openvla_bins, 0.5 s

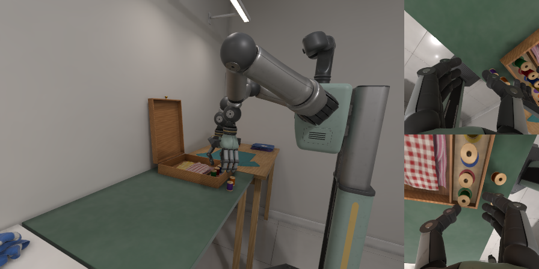R 84 150 1034, -6 99 16, 97 9 -21, 40, tips 0 -30 145, 23 28 146, 0 28 146, -23 28 147. L 104 142 866, -10 98 15, -25 -17 95, 40, tips 0 29 145, 23 -27 146, 0 -28 146, -23 -28 147. Base. Camera 437, 5 -99 -16

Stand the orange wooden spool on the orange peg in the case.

150 129 131 131 72 119 81 128 128 128 128 128 128 128 128 128 128 128 128 128 128 128 128 128 128 81 128 128 128 128 128 128 128 128 128 128 128 128 128 128 128
